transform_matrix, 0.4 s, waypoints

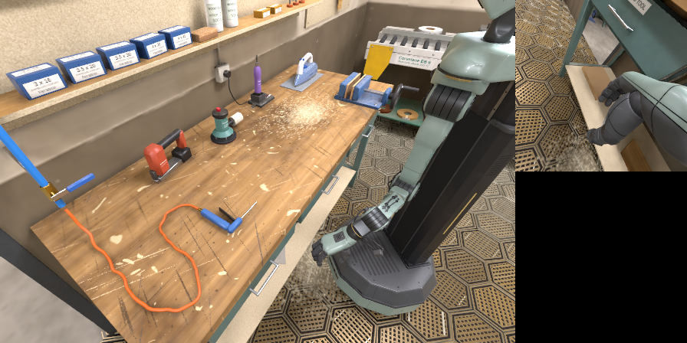R 472 203 637, 0 0 -100, 100 -9 0, 69, tips 20 12 148, 27 100 150, 5 100 150, -16 101 146. Camera 812 665 1593, -10 -73 -67, -99 16 -3
matrix: 0.085 0.996 0.002 0.472 0.996 -0.085 0.003 0.203 0.003 0.002 -1.000 0.637; gripper: 0.069; thumb: 0.020 0.012 0.148; index: 0.027 0.100 0.150; middle: 0.005 0.100 0.150; ring: -0.016 0.101 0.146

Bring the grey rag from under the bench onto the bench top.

matrix: 0.085 0.996 0.002 0.472 0.996 -0.085 0.003 0.203 0.003 0.002 -1.000 0.564; ring: -0.016 0.102 0.145
